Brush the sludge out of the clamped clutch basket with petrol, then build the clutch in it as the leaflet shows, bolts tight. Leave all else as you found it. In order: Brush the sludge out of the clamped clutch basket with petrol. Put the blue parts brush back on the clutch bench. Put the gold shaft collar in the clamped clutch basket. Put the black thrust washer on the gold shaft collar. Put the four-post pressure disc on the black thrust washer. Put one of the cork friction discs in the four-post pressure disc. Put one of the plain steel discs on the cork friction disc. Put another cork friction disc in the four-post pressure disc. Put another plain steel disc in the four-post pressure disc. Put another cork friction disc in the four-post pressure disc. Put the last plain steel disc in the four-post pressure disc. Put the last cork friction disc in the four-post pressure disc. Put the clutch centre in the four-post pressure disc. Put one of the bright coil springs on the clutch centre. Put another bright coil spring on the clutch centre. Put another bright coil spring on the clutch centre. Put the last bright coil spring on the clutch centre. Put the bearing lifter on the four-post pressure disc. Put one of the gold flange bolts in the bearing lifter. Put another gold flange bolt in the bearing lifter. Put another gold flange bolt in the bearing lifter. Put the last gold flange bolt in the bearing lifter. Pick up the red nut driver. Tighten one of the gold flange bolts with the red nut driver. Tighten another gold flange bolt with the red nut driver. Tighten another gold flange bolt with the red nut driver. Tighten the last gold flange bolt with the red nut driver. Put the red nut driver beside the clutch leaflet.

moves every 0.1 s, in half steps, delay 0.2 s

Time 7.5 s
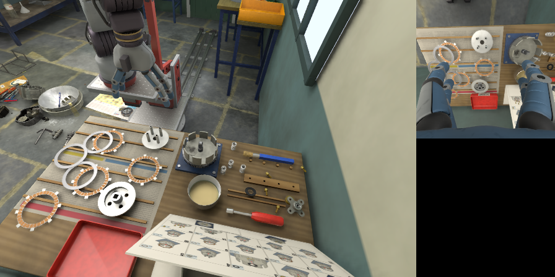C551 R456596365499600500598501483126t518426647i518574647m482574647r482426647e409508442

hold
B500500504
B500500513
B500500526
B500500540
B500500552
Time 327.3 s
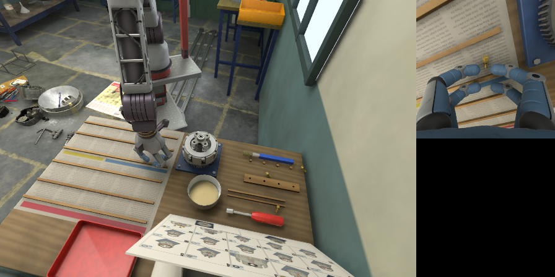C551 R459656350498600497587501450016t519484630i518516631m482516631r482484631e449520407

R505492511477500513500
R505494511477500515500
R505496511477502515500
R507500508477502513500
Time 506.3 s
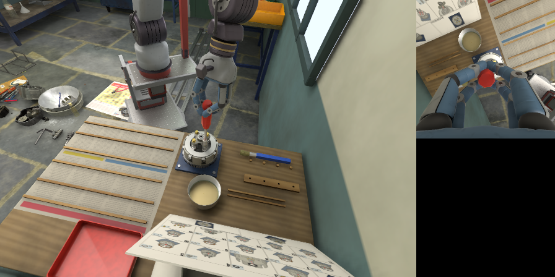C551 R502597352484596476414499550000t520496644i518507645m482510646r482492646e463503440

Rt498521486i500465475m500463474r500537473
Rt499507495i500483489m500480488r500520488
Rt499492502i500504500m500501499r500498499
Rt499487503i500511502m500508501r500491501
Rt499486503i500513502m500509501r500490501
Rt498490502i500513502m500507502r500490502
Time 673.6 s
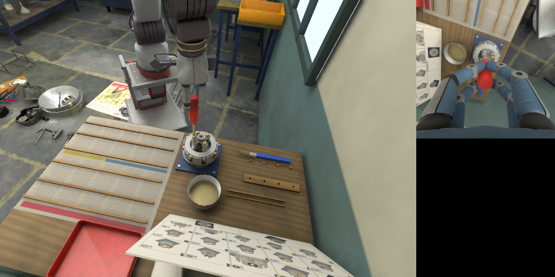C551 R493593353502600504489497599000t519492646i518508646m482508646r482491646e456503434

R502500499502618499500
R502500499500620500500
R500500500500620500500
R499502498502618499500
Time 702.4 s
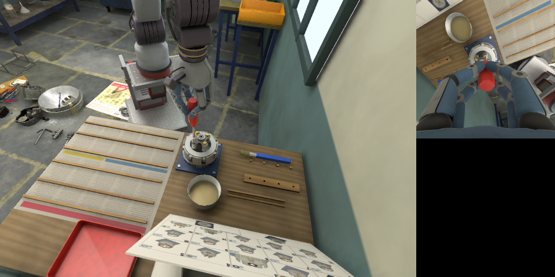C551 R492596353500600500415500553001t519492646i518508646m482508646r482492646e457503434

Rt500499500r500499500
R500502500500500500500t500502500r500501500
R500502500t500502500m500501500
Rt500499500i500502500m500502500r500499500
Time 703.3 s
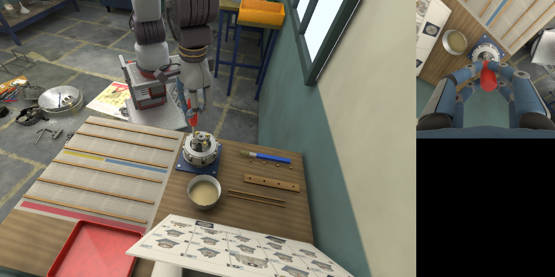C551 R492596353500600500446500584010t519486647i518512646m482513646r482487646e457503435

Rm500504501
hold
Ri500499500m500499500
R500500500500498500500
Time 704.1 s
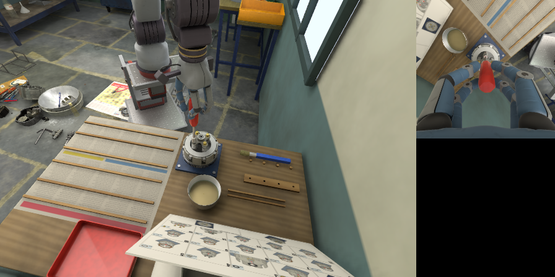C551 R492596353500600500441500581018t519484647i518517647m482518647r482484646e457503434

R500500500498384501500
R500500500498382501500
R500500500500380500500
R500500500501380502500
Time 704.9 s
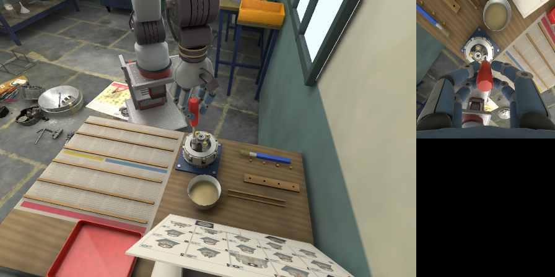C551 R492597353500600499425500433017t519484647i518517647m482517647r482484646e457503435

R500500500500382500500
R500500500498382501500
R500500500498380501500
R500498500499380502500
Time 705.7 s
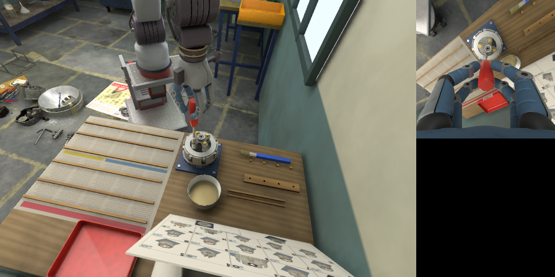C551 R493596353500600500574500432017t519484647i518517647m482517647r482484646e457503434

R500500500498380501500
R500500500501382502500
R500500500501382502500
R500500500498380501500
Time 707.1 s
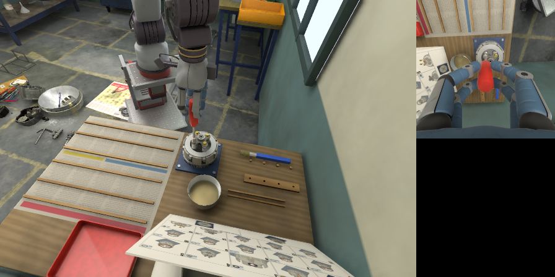C551 R493596353500600500519500598017t519484647i518517647m482516647r482484646e457503434

Rt500502499i500496498m500496498r500503499
Rt500510496i500485494m500486494r500514495
Rt500501500i500499500m500499500r500502500
Rt500503499i500496498m500496498r500504498
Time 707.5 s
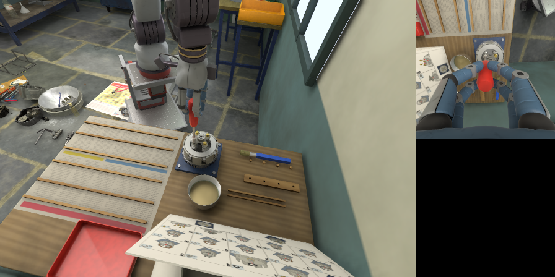C551 R492596353500600500520500598005t519489646i518510647m482511647r482488646e457503434

Rt500508497i500488495m500488495r500512495
Rt499511495i500484492m500483492r500516492
Rt499509496i500486494m500486494r500514494
R500500500500506500500t499506497i500491496m500491496r500510496
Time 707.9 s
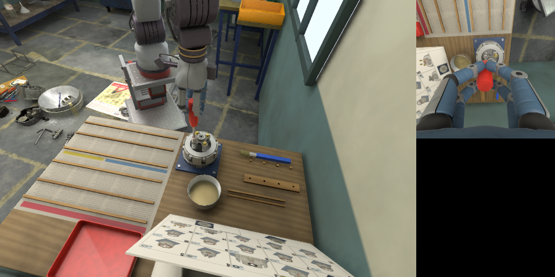C551 R492597353500600500520500598000t519493645i518506645m482506645r482492645e457503434

R500500500500516500500t499504499i500494498m500495498r500507498
R500500500500532500500t499503499i500496499m500497499r500505499
R500500500500550500500t499501499i500498499m500499499r500503499
R500500500500578500500t500501500i500499500m500499500r500502500
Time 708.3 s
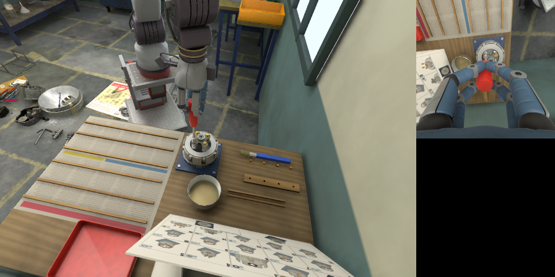C551 R492597353500600500525500597000t519493645i518506645m482505645r482492645e457503434

R500500500500602500500t499500500i500500499m500499500r500501500
R500500500500614500500i500501500m500500501
R500500500502616499500r500500499
R500500500501616498500i500501501m500501500
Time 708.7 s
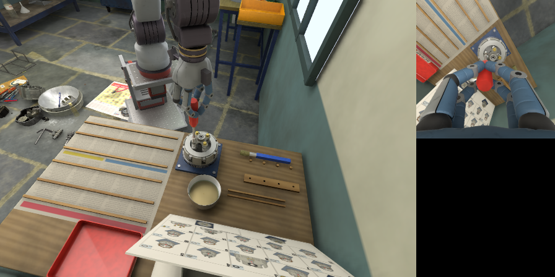C551 R492596353500600499579500561000t519492646i518506645m482507646r482492646e457503435

R500502500500616500500t500499500r500499500
R500500500500616500500
R500500500502618499500i500501500
R500500500501618498500
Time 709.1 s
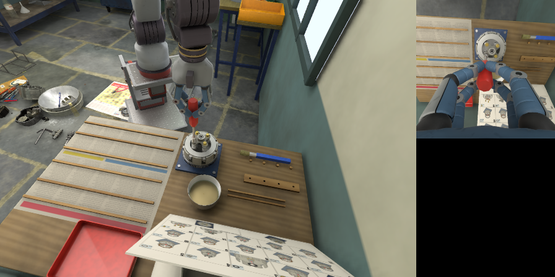C551 R492596353500600500599500490000t519492646i518507646m482507646r482492645e457503434

R500502500500616500500
R500500500500616500500
R500500500500616500500t499501500i500499500m500499500r500501500
R500500500499618498500m500498499r500502499
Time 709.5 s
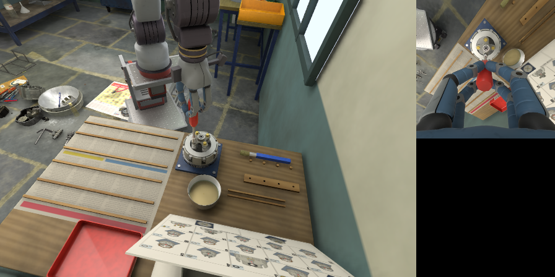C551 R492596353500600500556500417000t519491646i518507646m482508646r482491646e457503434

R500502500499618498500i500498499
R500502500502616499500i500499500m500499500
R500500500502616499500r500501500
R500500500500618500500i500501500r500500501
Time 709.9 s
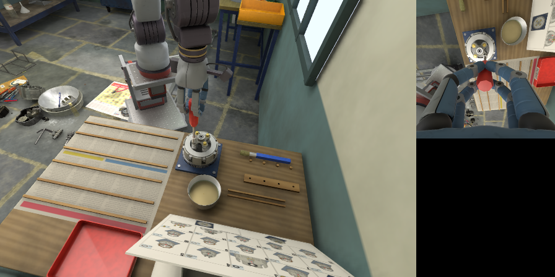C551 R492597353500600499462499407000t519492646i518507646m482507645r482492645e457503435

R500500500500618500500m500500501
R500502500500616500500t499500500
R500502500499616498500t500499500r500499500
R500500500499616498500
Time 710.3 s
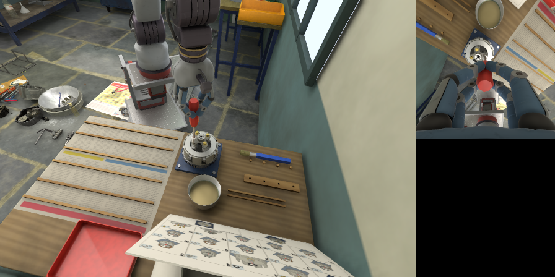C551 R493596353500600500405500470000t519492646i518508646m482508646r482492646e457503434

R500500500502616499500m500500499
R500502500502616499500
R500502500500612500500
R500500500500574500500t499501500
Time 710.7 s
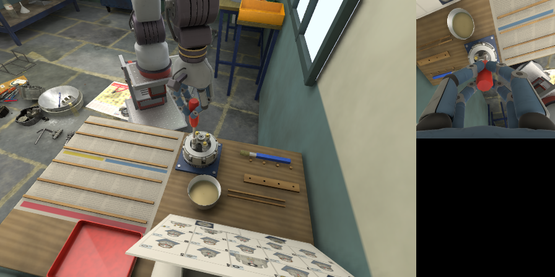C551 R493597353500600500415500553001t519491646i518508646m482508646r482491646e457503434

R500500500500528500500t499503499i500496499m500496499r500502499
Ri500495499m500495499r500504499
Ri500496499m500496499r500503499
R500500500500500500500t500501499i500499499m500498499r500502499
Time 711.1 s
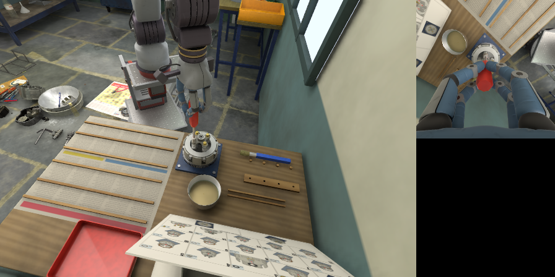C551 R492597353500600500446500584000t519492646i518507646m482508646r482492646e457503434

Rt500499500i500501500m500501500r500500499
Rt500495500i500506500m500506500r500495500
Rt499492501i500509501m500509501r500492501
Rt499492500i500509501m500509500r500492501
Rt499494500r500493501
Rt499496500m500503500r500494501
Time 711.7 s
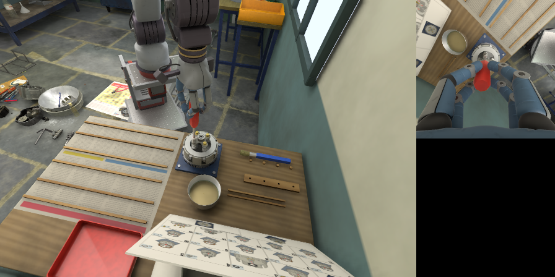C551 R492597353500600500446500584011t519486646i518513646m482513646r482487646e457503434

hold
hold
Rt500502499i500496499m500496499r500504499
R500500500500498500500t500508497i500489496m500489496r500512496
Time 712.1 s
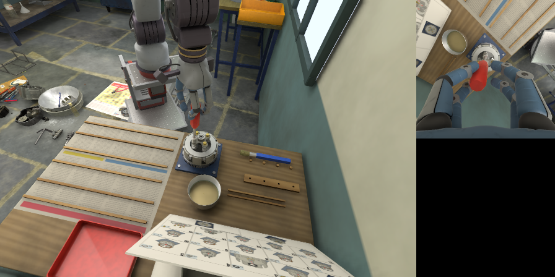C551 R492597353500600500446500584021t518481646i518517647m482517646r482482647e457503434

R500500500500482500500t500513496i500482493m500483493r500519493
R500500500500462500500t500512496i500484493m500485493r500517493
R500500500500430500500t500506499i500494498m500494498r500507498
R500498500498400501500t500501500i500499500m500501501r500501500
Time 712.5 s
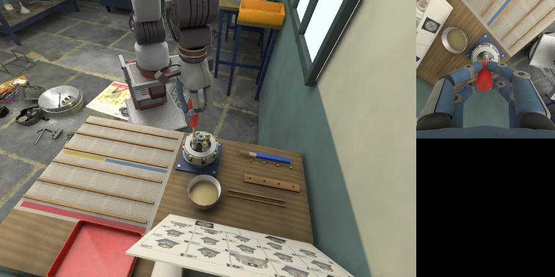C551 R492597353500600500438500578002t519489644i518507643m482506642r482492643e457503434

R500498500498388501500t500498501i500502501m500503502r500498501
R500500500500384500500t500497501i500504501m500505502r500497501
R500500500501384502500t500496501i500504501m500505502r500496501
R500500500498384501500t499499501i500500501m500502502r500499501
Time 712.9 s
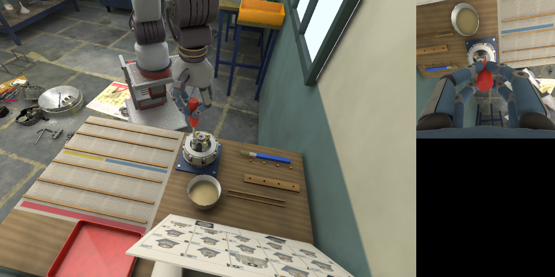C551 R492597353500600500401500517003t519489644i518508644m482507643r482491644e457503435

R500500500500384500500t499499501i500499501m500501501
R500500500500384500500t500496502i500506502m500506502r500494502
R502500499498384501500t500496501
R500498500498384501500
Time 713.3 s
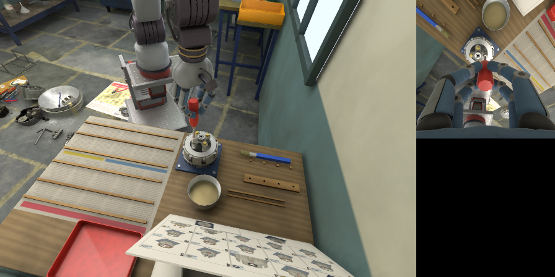C551 R492597353500600500423500436008t518487646i518511645m482511645r482488645e457503434

R500500500501384502500
R500500500500384500500
R500500500500384500500
R498498501498384501500
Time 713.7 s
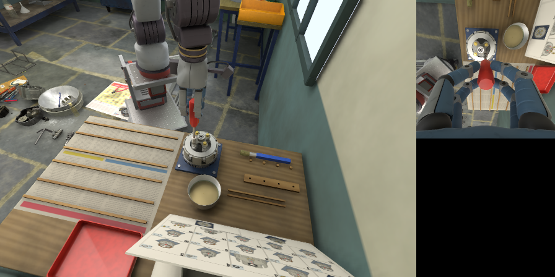C551 R493597353500600500499500400018t518483647i518517647m482517647r482483647e457503434

R500500500498382501500
R500500500500382500500
R500500500501384502500
R500500500499384502500
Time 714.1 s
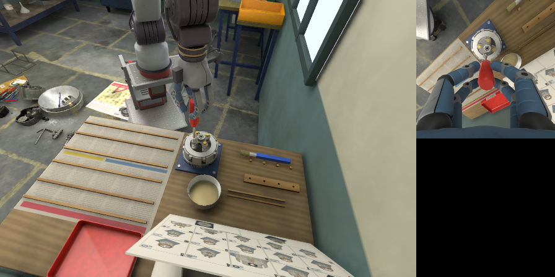C551 R492596353500600499576499435018t518483647i518517647m482517647r482483647e457503435

R500500500498384501500
R500500500500384500500
R500498500502384501500
R502500499506386505500
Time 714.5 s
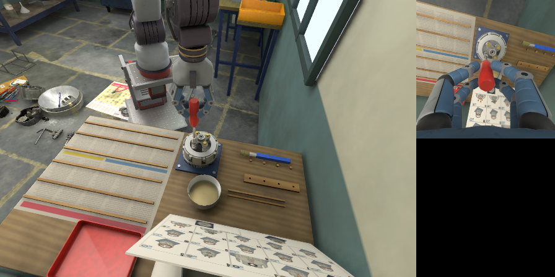C551 R492596353500600499599500516018t518483647i518517647m482517647r482483647e457503435

R504502499513388515500
R504502499517390528500
R504502501515392537500
R505500503509398539500
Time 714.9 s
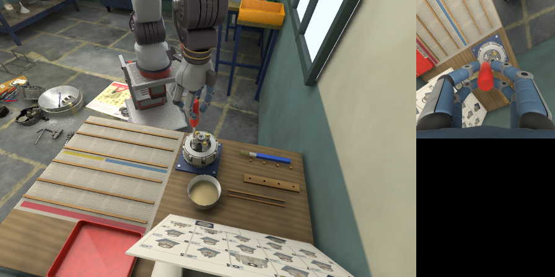C551 R493596353494600504561501579018t518483647i518517647m482517647r482483647e459505432

R504502501503432526500
R501500502501474510500
hold
hold
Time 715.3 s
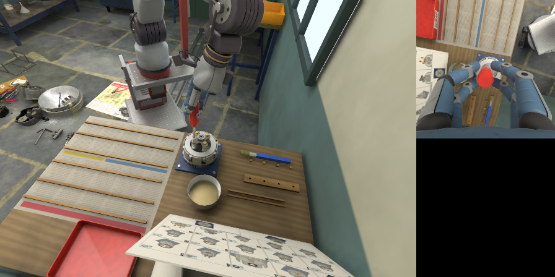C551 R493596353468595498495500600018t518483647i518517647m482517647r482483647e466508430

Rt500501500i500498500m500498500r500502500
Rt500505500i500495500m500495500r500505500
hold
Rt500505500i500495500m500494500r500506500
Rt500505500i500495500m500494500r500506500
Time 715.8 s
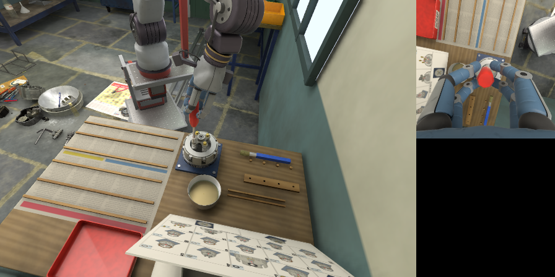C551 R493596353468595498495500600013t518486647i518514647m482514647r482485647e466508431

Rt500505500i500495500m500499500r500506500
Rt500505498i500492497m500492497r500508497
Rt500517491i500475486m500474485r500525486
Rt500527482i500460471m500459470r500539471
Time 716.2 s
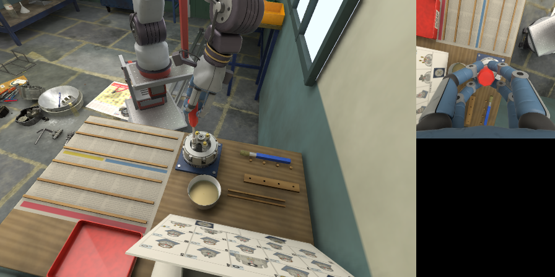C551 R493596353468595498495500600005t518490647i518511648m482512648r482489648e466508431

R499500498501500502500t500530479i500457466m500455465r500544465
Ri500460468
Rt499526482
hold
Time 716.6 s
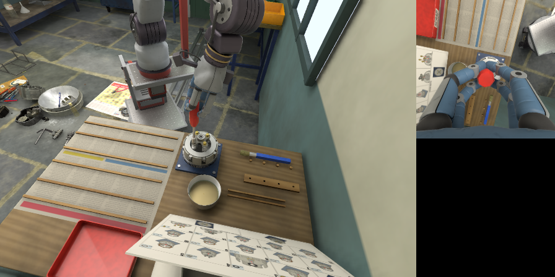C551 R493596353469595498495500600000t520495644i518507645m482511647r482490647e466508431

hold
hold
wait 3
R496500501499502504500
R496500501499510504500
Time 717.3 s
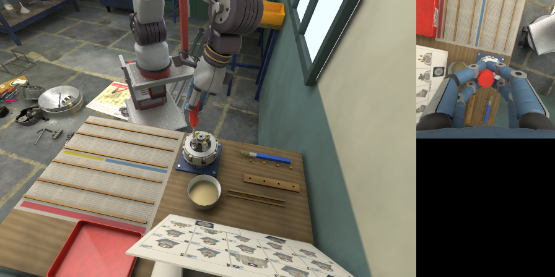C551 R493596353469595499495500600000t520495644i518506645m482511647r482490647e466508430

R496498499499524504500
R495500497500552506500
R495500497502580506500
R494500495502594506500
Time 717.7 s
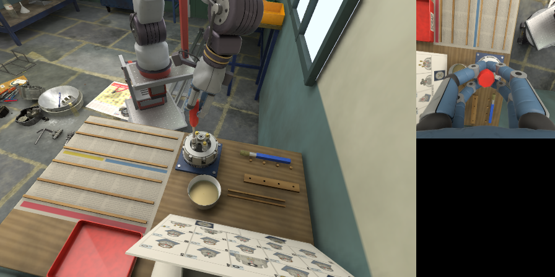C551 R493596353470595502508500600000t520495644i518507645m482511647r482490647e466508430

R493500498502598506500
R493500498503598503500
R494500500503598503500
R494500500506598505500
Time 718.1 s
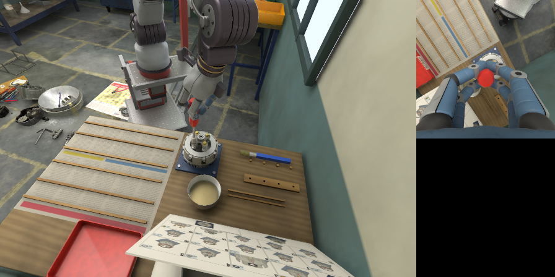C551 R493596353479595521569500572000t520496644i518507645m482511647r482490647e466513422

R494500502505598503500
R494500502505598503500
R495498504506598500500
R495500504506598500500
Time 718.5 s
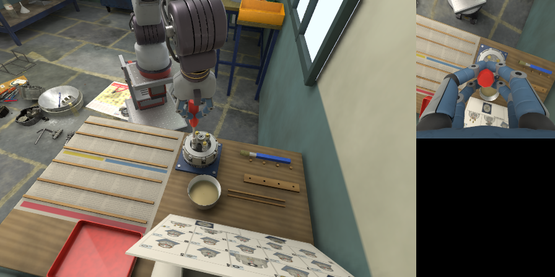C551 R493596352498595530600499508000t520496644i518506645m482511647r482490647e461514418

R495498506506594500500
R499498504506562498500
R501500502504524499500
hold
